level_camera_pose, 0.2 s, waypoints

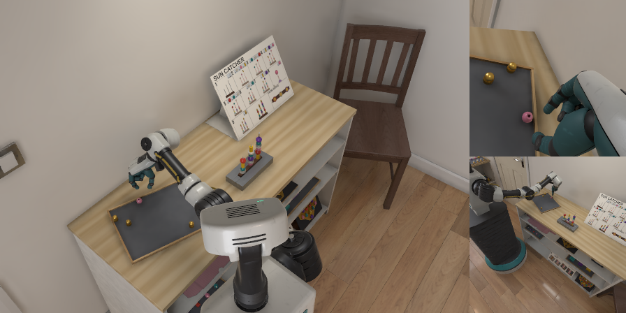R -326 1174 988, 1 100 -8, -100 0 -6, 16, tips 15 25 124, 15 69 125, 6 43 74, -10 40 66, -22 39 60. Base. Camera 2063, 0 72 70, 100 0 0
R418793497501600492400500494016t500500500i500500500m500500500r500500500l500500500 B500500500

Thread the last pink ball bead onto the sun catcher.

R413795495501600493400501492016i501500500
